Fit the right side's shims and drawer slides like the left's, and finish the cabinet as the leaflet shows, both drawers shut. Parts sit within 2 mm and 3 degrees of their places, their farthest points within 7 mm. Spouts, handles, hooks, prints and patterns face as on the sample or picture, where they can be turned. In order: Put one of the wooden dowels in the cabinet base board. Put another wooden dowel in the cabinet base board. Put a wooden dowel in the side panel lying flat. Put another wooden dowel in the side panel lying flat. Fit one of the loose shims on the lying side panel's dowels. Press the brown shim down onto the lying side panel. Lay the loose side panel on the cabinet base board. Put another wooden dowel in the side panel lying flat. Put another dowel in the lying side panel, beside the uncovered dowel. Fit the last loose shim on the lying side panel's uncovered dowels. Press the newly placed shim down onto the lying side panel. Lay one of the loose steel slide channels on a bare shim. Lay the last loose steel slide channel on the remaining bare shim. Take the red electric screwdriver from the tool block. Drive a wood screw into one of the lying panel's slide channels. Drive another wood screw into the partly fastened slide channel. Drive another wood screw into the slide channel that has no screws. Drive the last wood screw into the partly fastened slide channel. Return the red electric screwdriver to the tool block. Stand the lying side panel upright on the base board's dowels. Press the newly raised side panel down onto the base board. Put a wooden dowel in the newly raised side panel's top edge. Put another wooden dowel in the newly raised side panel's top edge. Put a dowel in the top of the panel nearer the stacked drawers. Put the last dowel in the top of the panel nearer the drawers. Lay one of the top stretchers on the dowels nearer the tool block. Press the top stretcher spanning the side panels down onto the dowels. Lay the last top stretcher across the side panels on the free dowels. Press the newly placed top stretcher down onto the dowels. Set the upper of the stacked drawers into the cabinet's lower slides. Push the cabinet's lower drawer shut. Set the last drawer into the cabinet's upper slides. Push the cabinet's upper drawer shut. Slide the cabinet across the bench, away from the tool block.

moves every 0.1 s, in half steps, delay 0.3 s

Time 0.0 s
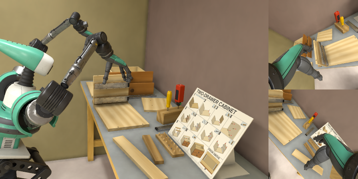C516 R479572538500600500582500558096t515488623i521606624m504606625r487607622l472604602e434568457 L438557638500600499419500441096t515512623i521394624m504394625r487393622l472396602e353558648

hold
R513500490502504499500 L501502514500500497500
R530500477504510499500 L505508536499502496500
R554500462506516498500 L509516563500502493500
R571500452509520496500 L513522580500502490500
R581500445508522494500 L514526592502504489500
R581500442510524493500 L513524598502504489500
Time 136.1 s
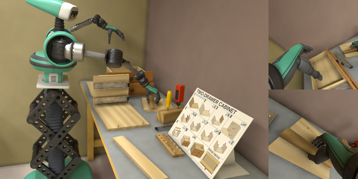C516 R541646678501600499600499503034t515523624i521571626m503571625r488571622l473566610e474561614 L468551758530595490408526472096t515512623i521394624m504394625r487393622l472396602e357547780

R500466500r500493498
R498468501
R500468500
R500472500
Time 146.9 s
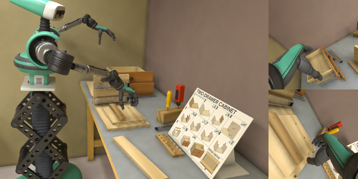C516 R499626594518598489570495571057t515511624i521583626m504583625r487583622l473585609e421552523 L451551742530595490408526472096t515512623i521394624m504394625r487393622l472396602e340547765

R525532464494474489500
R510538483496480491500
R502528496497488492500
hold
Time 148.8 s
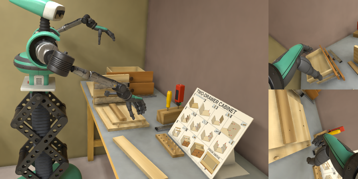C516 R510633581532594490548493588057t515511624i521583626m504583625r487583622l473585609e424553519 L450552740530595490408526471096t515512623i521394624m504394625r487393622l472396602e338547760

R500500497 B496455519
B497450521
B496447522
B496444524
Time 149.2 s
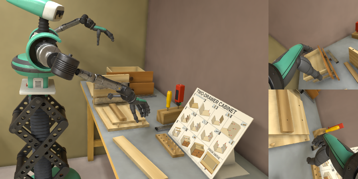C516 R516633571532594492544493590057t515511624i521583626m504583625r487583622l473585609e433553506 L449552727530595492409526467096t515512623i521394624m504394625r487393622l472396602e336547743

B496443525
B496442525
B495443524
B496444523
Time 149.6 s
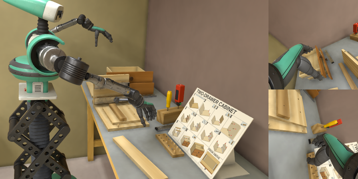C516 R525633559532594494538493592057t515511624i521583626m504583625r487583622l473585609e446553489 L448551710531595494412526461096t515512623i521394624m504394625r487393622l472396602e334547718

B496447523
B496450522
B496454520
B497459517
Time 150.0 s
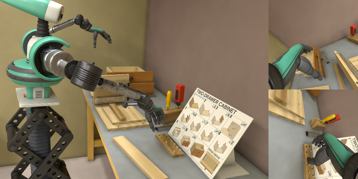C516 R536634546533595497530493595057t515511624i521583626m504583625r487583622l473585609e462553472 L448551691531595496415526454096t515512623i521394624m504394625r487393622l472396602e334547693

B497465515
B498471512
B498478509
B499485506
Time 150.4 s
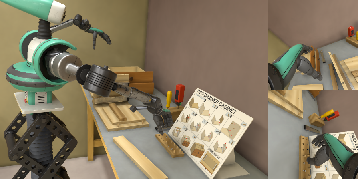C516 R543634539533595498526493596057t515511624i521583626m504583625r487583622l473585609e474553461 L449551680531595498417526450096t515512623i521394624m504394625r487393622l472396602e335547675

B499493503
hold
hold
hold
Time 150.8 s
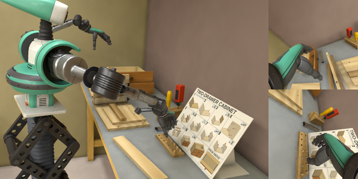C516 R547634536533595499524493597057t515511624i521583626m504583625r487583622l473585609e479553456 L449551675531595499418526449096t515512623i521394624m504394625r487393622l472396602e336547668

hold
hold
hold
hold
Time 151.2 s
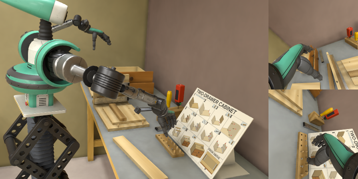C516 R546633537533594499524493597057t515511624i521583626m504583625r487583622l473585609e479553456 L449552676532595498418526449096t515512623i521394624m504394625r487393622l472396602e336547668

hold
hold
Rt500497501i499505500m500493498r500497499l500499500
Rt500489501i498513500m501474485r500479492l501489500
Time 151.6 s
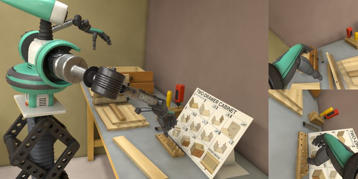C516 R547633537533594499524493597057t515511624i521583626m504583625r487583622l473585609e479553456 L449551676531595498418526449096t515512623i521394624m504394625r487393622l472396602e336547668

Rt500482500i496519499m502465466r502462474l505465490
Rt500482498i495517497m502474460r502465456l507456469
Rt500488498i497509498m502488467r504480459l504471456
Rl502490464
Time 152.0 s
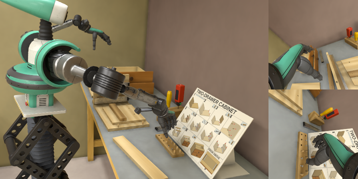C516 R547633537533594499524493597061t515500625i518597626m505556608r486559611l474568608e479553456 L449551676531595498418526449096t515512623i521394624m504394625r487393622l472396602e336547668

Rr500499493l500499484
Rm500500498r500500495l501500494
R500504500t500504501i500497501r500501495l501501497
R500518500t500509501i500491501
